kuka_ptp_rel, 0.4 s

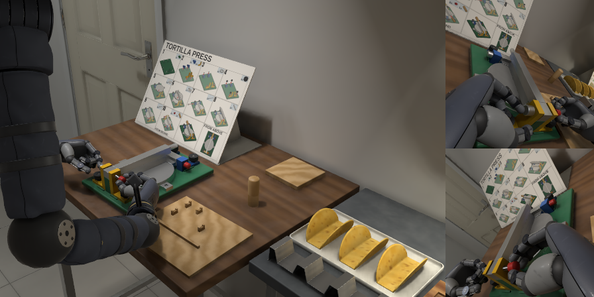R joints -15 27 -28 86 139 -39 -46, 327 -50 72, -11 99 -11, 99 11 0, 7, tips 15 35 124, 24 58 125, 6 56 125, -10 43 56, -22 41 51. L joints -3 49 -66 102 57 24 47, 303 65 75, 6 -95 -31, -100 -6 0, 9, tips 15 -29 124, 15 -64 126, 7 -43 74, -10 -40 66, -21 -39 60. Torso joints 920. Base. Camera -185 -988 699, 59 66 -46, 75 -66 0

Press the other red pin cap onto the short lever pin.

R: PTP_REL {A1 0.09, A2 -0.51, A3 -0.30, A4 0.09, A5 -0.41, A6 0.46, A7 0.10}
R: GRIP(0.0)
L: PTP_REL {A1 -0.26, A2 -0.88, A3 0.54, A4 -0.03, A5 0.44, A6 -0.81, A7 -0.96}
L: GRIP(8.9)
